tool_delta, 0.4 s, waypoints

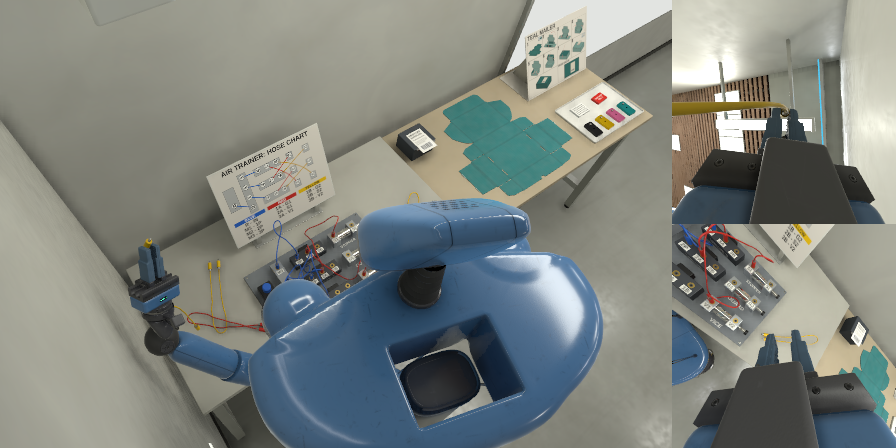R 316 1286 839, -47 74 48, 10 -50 86, 22. L -358 903 490, 0 -83 56, -56 -46 -69, 11. Base. Camera 1586, 3 85 53, 100 -4 0

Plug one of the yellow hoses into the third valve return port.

R500500500 L500500500500500500489
